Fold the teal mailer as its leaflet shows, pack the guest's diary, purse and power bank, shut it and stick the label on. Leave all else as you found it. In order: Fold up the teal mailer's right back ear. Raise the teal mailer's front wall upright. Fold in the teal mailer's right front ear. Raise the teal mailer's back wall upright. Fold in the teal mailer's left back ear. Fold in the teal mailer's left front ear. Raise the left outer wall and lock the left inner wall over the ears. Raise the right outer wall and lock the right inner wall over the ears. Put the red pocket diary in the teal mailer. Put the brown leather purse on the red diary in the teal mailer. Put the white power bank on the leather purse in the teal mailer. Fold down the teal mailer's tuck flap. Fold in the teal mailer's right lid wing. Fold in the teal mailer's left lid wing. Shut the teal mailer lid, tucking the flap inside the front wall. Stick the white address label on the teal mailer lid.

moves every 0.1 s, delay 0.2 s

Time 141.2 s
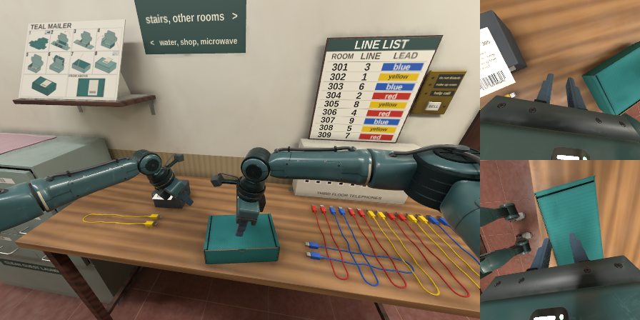C527 R501597337480598506499494600027e582535302 L453602370529588536574503433026e391549288 E500527

R536488522497500502500 L483495503513508511500
R533488521498500502500 L483495504513507511500
R521493513498500501500 L484495504513507511500
L484496505513508511500
L483497506514508512500
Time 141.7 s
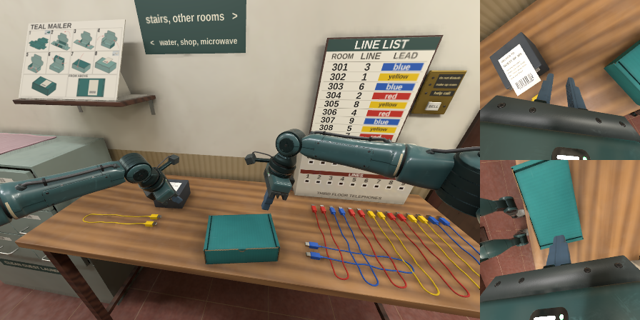C527 R519590348476597501499499600000e590536298 L444598371518582555560535428026e385547282 E500527

R499500500 L483497506514508512500
L484496505513508511500
L484496506513507511500
R500500500 L484497506513507511500
L485497506513508511500
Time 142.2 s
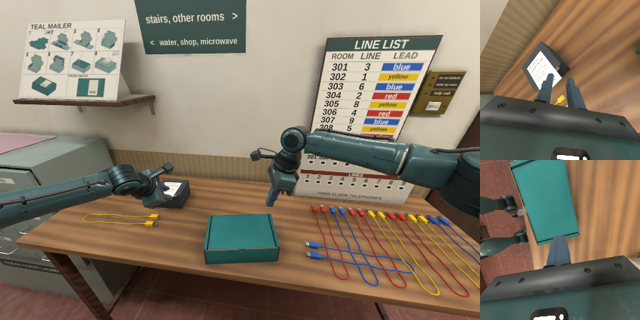C527 R520590349476597500499500600000e590536298 L435596374511569572539563433026e380548277 E500527

L485496505514508511500
L485495505514508511500
L484496506513508511500
L484495506513508512500
L485495505514508512500
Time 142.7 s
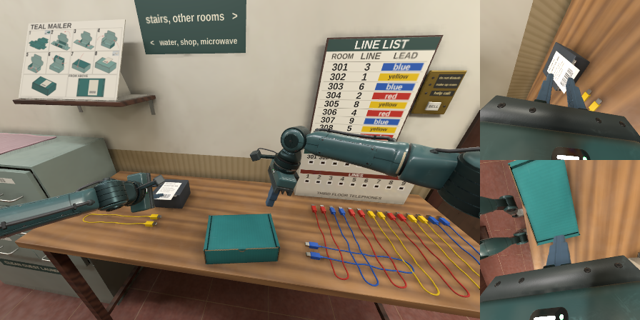C527 R520590349476597500499500600000e590536298 L427594377511550586515585449026e376551270 E500527

L486495504513507510500
L492498503508504506500
hold
hold
hold
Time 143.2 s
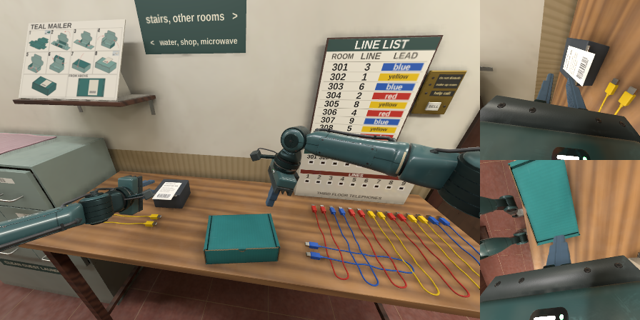C527 R520590349476597500499500600000e590536298 L420592380514534593495594466026e374554266 E500527

hold
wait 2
L508516494505500500500
L516531488510499499500
L515536495512499498500
L509530509512500498500e515536505
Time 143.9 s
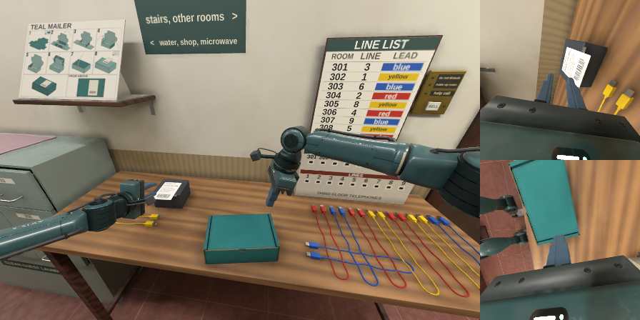C527 R520590349476597500499500600000e590536298 L424599377513528595496596472026e375561265 E500527

L504521517508501499500
L503510519504501500500
L501503513
L501500505
L500499501
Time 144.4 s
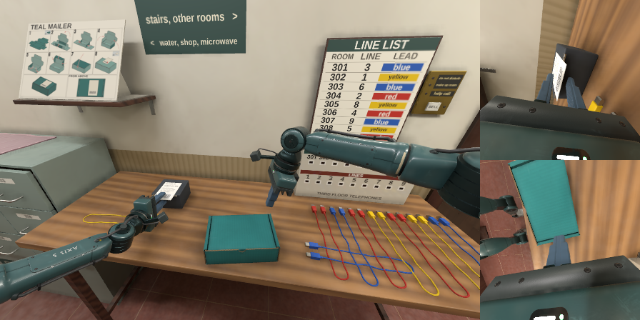C527 R520590349476597500499500600000e590536298 L426609384514516598498599484026e382574269 E500527

L500500500500500500474
hold
hold
hold
hold
